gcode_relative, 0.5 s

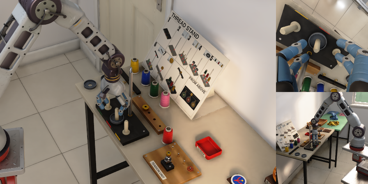R 435 -485 89, 1 -2 -100, 59 80 -1, 63, tips 19 -40 146, 18 39 146, -18 39 146, -18 -39 146. Camera -892 -281 1363, 73 -17 -66, -20 -98 3

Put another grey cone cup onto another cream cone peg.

G91 G1 X109.7 Y13.2 Z19.6 A-0.8 B-0.6 C-5.2 S65.5
